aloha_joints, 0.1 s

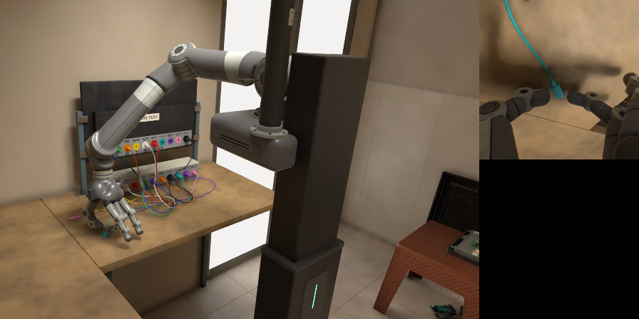R joints -3 86 47 92 120 -52 69, 431 351 21, -16 5 -99, -87 -47 12, 25, tips 0 -26 157, 30 107 169, 0 22 160, -30 109 169. Torso joints 975. Base. Camera -623 775 675, 69 -65 -33, -66 -74 8
[-0.053, 1.500, 0.816, 1.606, 2.101, -0.904, 1.196, 0.16, 0.000, -0.026, 0.157, 0.030, 0.107, 0.169, 0.000, 0.022, 0.160, -0.030, 0.109, 0.169, 0.975, 0.000, 0.000, 0.000]

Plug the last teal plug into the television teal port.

[-0.053, 1.467, 0.842, 1.626, 2.127, -0.978, 1.088, 0.17, 0.000, -0.026, 0.157, 0.030, 0.121, 0.159, 0.000, 0.023, 0.160, -0.030, 0.122, 0.159, 0.975, 0.000, 0.000, 0.000]
